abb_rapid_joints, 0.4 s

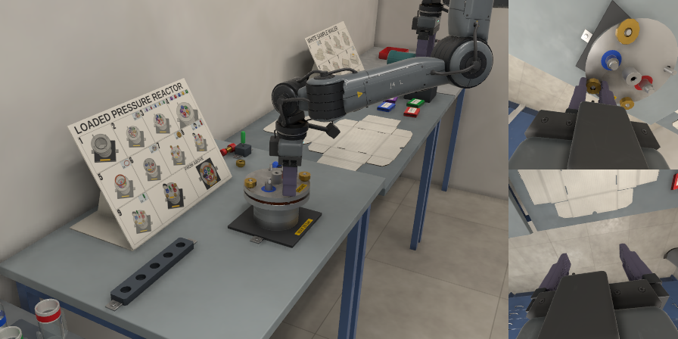R joints -40 12 -7 138 31 -98 -18, 199 -270 1099, 0 0 -100, 0 -100 0, 94. L joints -6 3 37 87 -47 -81 31, 318 445 947, 0 0 -100, 36 -93 0, 26. Torso joints 726. Base. Camera -114 1453 1510, 41 -80 -43, -89 -46 1
T_ROB_R: MoveAbsJ [-40.1,11.7,-7.3,138.2,31.4,-98.0,-18.0], vmax, fine, tool0;
T_ROB_R: g_MoveTo 94.0;
T_ROB_L: MoveAbsJ [-6.5,3.4,37.4,86.6,-47.3,-81.0,30.8], vmax, fine, tool0;
T_ROB_L: g_MoveTo 26.4;
Set_torso [726.3];
Set_base [0.0,0.0,0.0];

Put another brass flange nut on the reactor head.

T_ROB_R: MoveAbsJ [-40.0,11.7,-7.2,138.0,31.5,-97.9,-18.2], vmax, fine, tool0;
T_ROB_L: MoveAbsJ [-7.8,16.3,26.4,81.8,-66.5,-70.2,6.2], vmax, fine, tool0;
T_ROB_L: g_MoveTo 0.1;
Set_base [0.1,0.0,0.0];
